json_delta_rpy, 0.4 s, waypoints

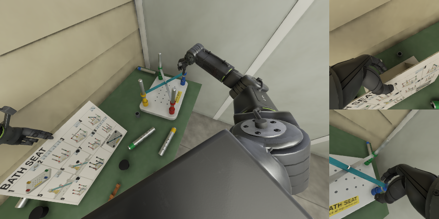R 614 -448 247, 2 -6 -100, 99 -17 3, 37, tips 13 14 105, 20 64 106, 5 64 105, -8 34 55, -18 33 50. L 502 309 262, -22 -54 -81, -68 -52 52, 40, tips 13 -13 104, 20 -66 105, 5 -65 105, -8 -34 55, -18 -33 51. Base. Camera 116 -35 711, 49 -28 -82, -49 -87 0

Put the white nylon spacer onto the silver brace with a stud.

{"right": {"position": {"x": 0.1, "y": 0.1, "z": -0.1}, "thumb": {"thumb_x": -0.2, "thumb_y": -0.1, "thumb_z": -0.1}, "index": {"index_x": -0.1, "index_y": -0.5, "index_z": -0.8}, "middle": {"middle_x": 0.0, "middle_y": 0.4, "middle_z": 0.0}, "ring": {"ring_x": -0.1, "ring_y": 0.3, "ring_z": -0.8}, "little": {"little_x": 0.3, "little_y": 0.0, "little_z": 0.2}}, "left": {"position": {"x": -4.1, "y": -8.3, "z": -12.5}, "rotation": {"roll": -0.1, "pitch": 0.0, "yaw": 0.0}, "thumb": {"thumb_x": 0.2, "thumb_y": 0.0, "thumb_z": 0.0}, "middle": {"middle_x": 0.0, "middle_y": -0.1, "middle_z": 0.0}, "ring": {"ring_x": 0.0, "ring_y": 0.0, "ring_z": -0.2}, "little": {"little_x": 0.2, "little_y": 0.0, "little_z": 0.1}}, "base": {"forward": 0.1, "left": 0.1, "turn_left": 0.0}}
